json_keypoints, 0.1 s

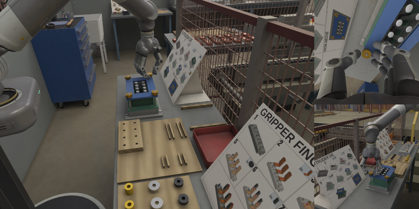R 653 220 997, 0 0 -100, -98 -18 0, 33, tips 0 -29 176, 30 26 178, 0 27 178, -30 26 178. Base. Camera 340 -745 1427, 29 80 -53, 93 -36 -4
{"arm": {"points": [652.9, 219.4, 1116.6, 678.9, 224.2, 996.6, 627.1, 214.9, 996.5], "thumb": [0.0, -28.7, 175.9], "index": [30.3, 26.0, 178.2], "middle": [0.0, 27.2, 177.9], "ring": [-30.3, 25.9, 178.4]}, "base": [0.0, 0.0, 0.000]}

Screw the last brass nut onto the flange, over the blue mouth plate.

{"arm": {"points": [653.0, 220.1, 1116.4, 674.9, 221.8, 996.4, 631.3, 218.6, 996.4], "thumb": [0.0, -24.2, 175.9], "index": [30.3, 21.4, 178.2], "middle": [0.0, 23.3, 177.8], "ring": [-30.3, 20.9, 178.4]}, "base": [0.1, 0.0, 0.000]}
